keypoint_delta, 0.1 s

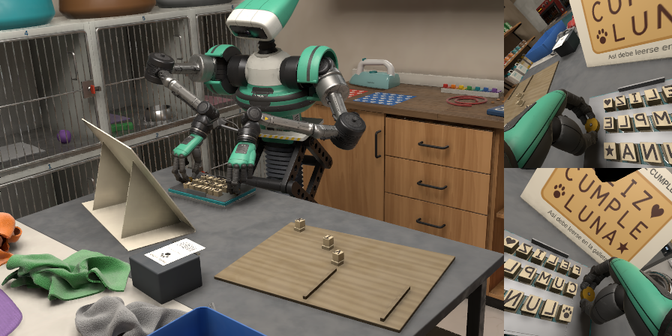R -236 626 1821, 2 100 -8, -77 -4 -63, 16, tips 12 33 123, 24 60 124, 5 68 126, -10 43 56, -22 42 51. L -86 625 1700, -8 100 -3, 25 5 97, 17, tips 14 -31 124, 24 -65 125, 6 -62 125, -10 -43 56, -22 -41 51. Base. Camera 667, -2 32 95, 100 6 0

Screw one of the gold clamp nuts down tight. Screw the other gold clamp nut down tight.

R497497502496501498503501505t500499500i500501500m502500500r500500500l501500501 L499497501497500487504501512t499500500i501500500m499500500r500500500l500500500 B500500500
